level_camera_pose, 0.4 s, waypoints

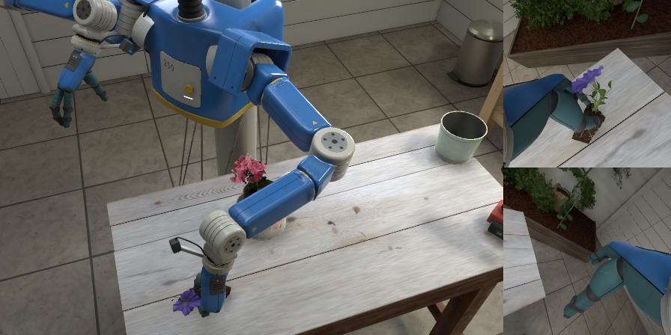R -397 692 874, 0 100 0, -60 0 -80, 96, tips 15 -12 123, 21 106 124, 4 106 125. L -121 956 529, -36 85 39, -22 -48 85, 15, tips 16 -26 124, 15 -69 125, 7 -44 66. Base. Camera 1031, 0 71 70, 100 0 0
R401673468500600500440500420096t500500500i500500500m500500500 L470739382464585539478452585015t500500500i500500500m500500500 B500500500

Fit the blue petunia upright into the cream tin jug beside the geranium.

L471736385454580539498455589001t500495499i501505499m500500499
